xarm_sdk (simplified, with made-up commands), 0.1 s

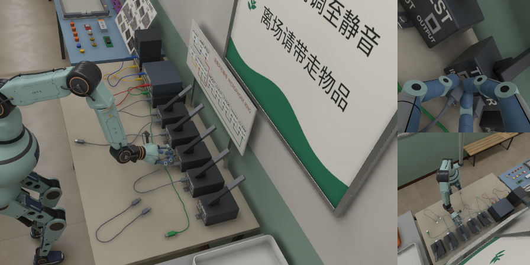R 604 -222 51, 91 11 -40, 30 -85 43, 8, tips 0 -16 146, 6 3 143, -10 10 145. Base. Camera 128 -1348 1358, 34 64 -69, 93 -36 13
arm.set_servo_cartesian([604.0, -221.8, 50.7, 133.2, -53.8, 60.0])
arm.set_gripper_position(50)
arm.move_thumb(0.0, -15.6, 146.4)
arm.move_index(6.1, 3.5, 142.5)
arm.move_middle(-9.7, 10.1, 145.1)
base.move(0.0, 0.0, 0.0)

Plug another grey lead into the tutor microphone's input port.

arm.set_servo_cartesian([606.2, -220.5, 49.3, 134.3, -54.2, 57.0])
arm.set_gripper_position(0)
arm.move_thumb(1.0, -9.7, 143.6)
arm.move_index(6.0, 3.7, 142.3)
arm.move_middle(-6.2, 2.6, 142.0)
